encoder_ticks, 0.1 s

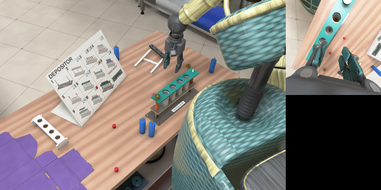R joints 148 18 22 123 -43 -39 101, 609 -147 228, 0 0 -100, 82 57 1, 46. Torso joints 661. Base. Camera -257 457 1106, 62 -32 -72, -45 -90 2
3730,2247,2294,3443,1559,1603,3199,46,661,0,0,2048

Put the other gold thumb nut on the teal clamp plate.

3693,2305,2302,3416,1480,1567,3027,46,660,0,0,2048
